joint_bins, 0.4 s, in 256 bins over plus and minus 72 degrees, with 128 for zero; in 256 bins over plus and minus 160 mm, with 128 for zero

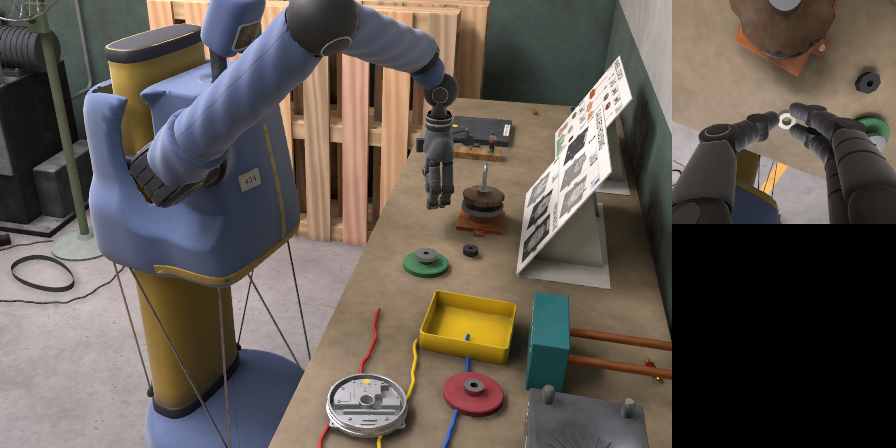R joints 133 8 -107 115 -61 33 -107, 556 136 81, 1 -1 -100, 60 -80 1, 12, tips 0 -17 175, 15 16 177, -15 18 178. Torso joints 455. Base. Camera 1079 -1312 820, -42 78 -47, 88 48 -1

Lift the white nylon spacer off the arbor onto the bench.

122 127 125 131 131 120 131 0 128 129 128 128 127 127 128 127 128 127 128 128 128
